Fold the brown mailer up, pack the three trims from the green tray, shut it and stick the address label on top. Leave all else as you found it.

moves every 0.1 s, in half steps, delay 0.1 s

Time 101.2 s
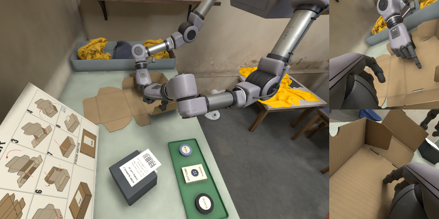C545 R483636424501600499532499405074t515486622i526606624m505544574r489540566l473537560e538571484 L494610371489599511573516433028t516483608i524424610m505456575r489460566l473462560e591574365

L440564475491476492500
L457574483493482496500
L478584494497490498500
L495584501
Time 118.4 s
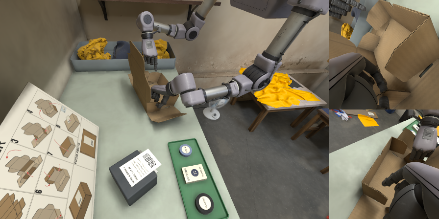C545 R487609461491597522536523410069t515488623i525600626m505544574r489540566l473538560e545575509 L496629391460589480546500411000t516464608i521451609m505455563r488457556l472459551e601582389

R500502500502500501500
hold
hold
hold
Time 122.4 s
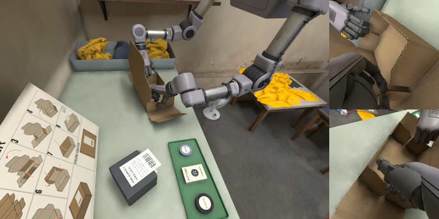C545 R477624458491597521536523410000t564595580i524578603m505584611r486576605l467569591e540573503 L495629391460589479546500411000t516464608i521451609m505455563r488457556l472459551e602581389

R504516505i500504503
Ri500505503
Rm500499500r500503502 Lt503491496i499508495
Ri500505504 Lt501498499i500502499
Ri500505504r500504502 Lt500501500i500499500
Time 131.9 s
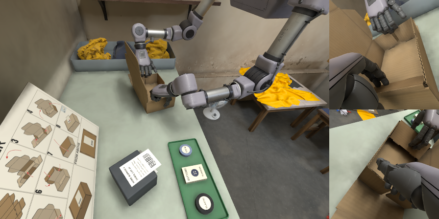C545 R477623458491597522536524410000t564595580i524582606m505584611r486580607l467569591e540573503 L502626395491599507576512436048t515482624i523423625m505415625r489460565l473462560e601581386

Ri500499500 L499508502487500483500t500497500
L499510502489500484500t500497500
L501510503492500486500t500497500
Ri500500499 L502510501494500487500t500497500
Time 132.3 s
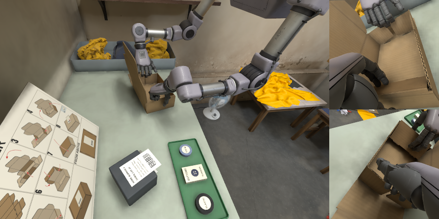C545 R477623458491597522536524410000t564595580i524581606m505584611r486578606l467569591e540573503 L502626395501600498576498436046t515479624i523421625m505414626r489461564l473462560e596581388

Ri500500499r500501500 L503510499493502489500t500497500
hold
L503512502t500497500
L504512500500500496500
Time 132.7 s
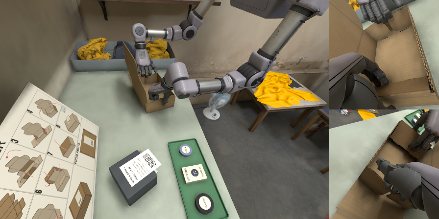C545 R477623458490597522536524410000t564595580i524581605m505584611r486578606l467569591e540573503 L502626395506600493576491435043t515475624i523421625m505414626r489461564l473462560e594580390

Ri500499500 Lt500498500
Lt500498500
L504512500t500498500
Lt500498500
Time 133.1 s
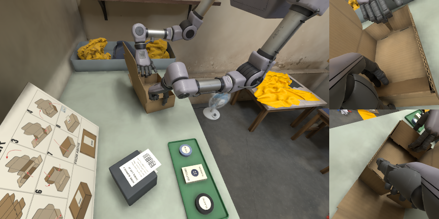C545 R477623458491597522536524410000t564595580i524580605m505584611r486579606l467569591e540573503 L502627395507599492576490436040t515473624i523421625m505414626r489461563l473462560e594580390

Lt500497500
Ri500501500r500499500 Lt500496499i500503500m500503500l500500499
Lt500495498i500504500m500504499r500499502l500500498
L504512500500500496500t500494498i500504500m500505499r500499501
L504514500500500493500t501493498i500503499m500506499r500499500l500500498
Rr500501500 L504514500500500493500t501492498i500503499
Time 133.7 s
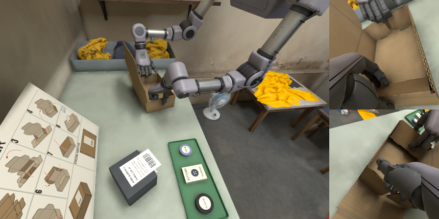C545 R477623458491597522536524410000t564595580i524580605m505584611r486578606l467569591e540573503 L502627395507599492576489436035t515471624i523425625m505416625r489460562l473462558e593580390

Ri500501501 L504514500501500491500t501490498i500503500m500505500r500500501l500499498
Lt501489497r500500501
L505514499t502487497i500503500m500505500r500500501
L505516499t502486496i500504499m500506499l500500499
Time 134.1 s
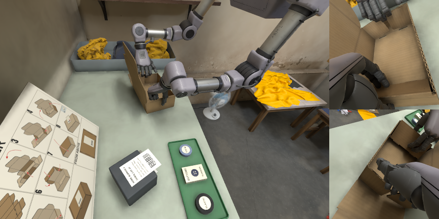C545 R477623458491597522536524410000t564595580i524580605m505584611r486578606l467569591e540573503 L501627395510599491575487435033t514470624i523428625m505417625r488459560l473462556e592579390

Lt503484496m500507499r500500501
Lt503483495i500504499
Lt503482495m500507499r500500501l500500499
Lt503481494m500508499
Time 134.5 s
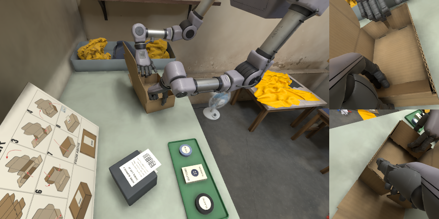C545 R477623458491597522536524410000t564595580i524580605m505584611r486578606l467569591e540573503 L501627395510599491575486435031t514470624i523430624m505418625r488458559l473462555e592579390

Lt503480494i500504500
Lt504479493m500508499r500501501
Lt504477492i500505499m500509498
L507510497509498505500l500499499
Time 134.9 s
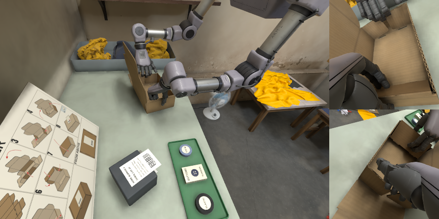C545 R477623458491597522536524410000t564595580i524580605m505584611r486578606l467569591e540573503 L501627395510599491575486435030t514470624i523431625m505419625r488458559l473462555e592579390

Ri500501501 L510504495517498518500t505475491i500505499m500509498r500501500
L510502495524498526500t505474491i500505499r500500499
L509504496524498526500t505473490i499507499m500509499
Ri500502500 L507508497525498525500t505473489i499509498m500510498l500500499
